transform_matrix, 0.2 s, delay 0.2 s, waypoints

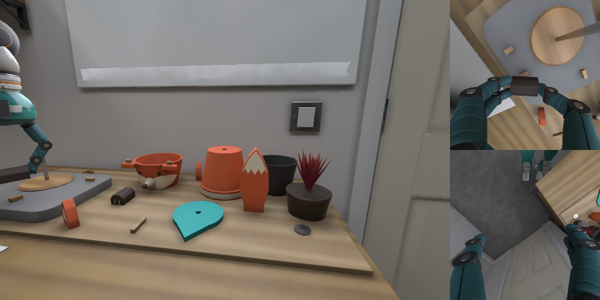R 418 -135 407, 0 0 -100, 0 100 0, 126, tips 0 -75 146, 12 74 147, -12 74 147. L 149 633 98, -4 0 -100, 100 7 -4, 37, tips 0 27 144, 12 -28 146, -12 -28 146. Base. Head 46 13. Camera 173 67 226, 68 70 -22, 72 -70 0
right matrix: -1.000 0.002 0.002 0.418 0.002 1.000 0.000 -0.135 -0.002 0.000 -1.000 0.407; gripper: 0.126; thumb: 0.000 -0.075 0.146; index: 0.012 0.074 0.147; middle: -0.012 0.074 0.147
left matrix: -0.071 0.997 -0.043 0.149 0.997 0.071 -0.002 0.633 0.001 -0.043 -0.999 0.098; gripper: 0.037; thumb: 0.000 0.027 0.144; index: 0.012 -0.028 0.146; middle: -0.012 -0.028 0.146
base: 0.000 0.000 0.000
head: 0.800 0.226

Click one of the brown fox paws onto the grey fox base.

right matrix: -1.000 0.001 -0.001 0.418 0.001 1.000 0.001 -0.135 0.001 0.001 -1.000 0.408
left matrix: -0.354 0.934 -0.042 0.125 0.935 0.354 -0.001 0.662 0.013 -0.039 -0.999 0.090; gripper: 0.022; thumb: 0.000 -0.005 0.131; index: 0.012 -0.001 0.137; middle: -0.012 -0.001 0.137
head: 0.798 0.226
